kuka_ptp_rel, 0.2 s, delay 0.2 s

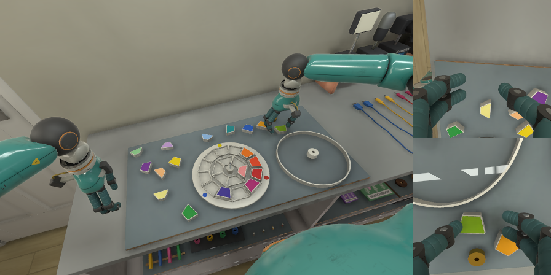R joints 103 78 -71 102 95 -86 -33, 527 -277 56, 0 1 -100, 17 99 1, 51, tips 0 -34 146, 12 34 147, -12 34 147. L joints 147 93 -117 116 -72 78 38, 455 313 118, 0 0 -100, 99 -12 0, 42, tips 0 30 146, 12 -29 147, -12 -28 146. Torso joints 361. Base. Camera 117 127 591, 65 -19 -73, -37 -93 -9

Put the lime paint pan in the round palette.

R: PTP_REL {A1 -0.23, A2 0.28, A3 0.10, A4 -0.14, A5 0.32, A6 0.20, A7 -0.23}
R: GRIP(51.5)
L: PTP_REL {A1 0.02, A2 -0.02, A3 0.01, A4 0.03, A5 0.00, A6 0.01, A7 0.05}
L: GRIP(41.8)
